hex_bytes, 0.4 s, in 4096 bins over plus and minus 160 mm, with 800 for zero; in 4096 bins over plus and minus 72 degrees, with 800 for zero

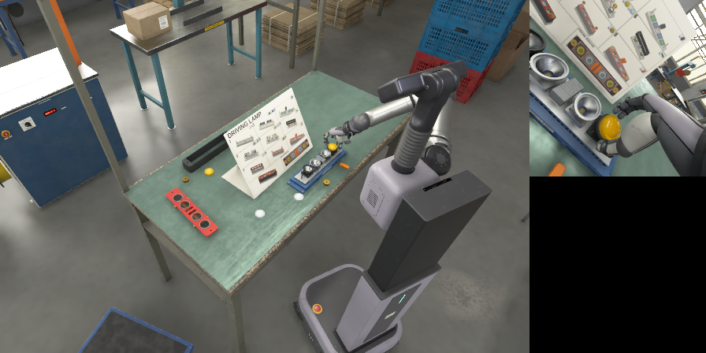R 316 1038 1149, -1 100 -2, -74 0 67, 49, tips 12 8 105, 20 70 105, 5 71 105, -8 34 53. Base. Camera 1915, 1 74 68, 100 -1 0

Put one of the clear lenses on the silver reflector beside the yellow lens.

80A80177D7FC7FC80062780080080080080080080D7FF801800800800800800800
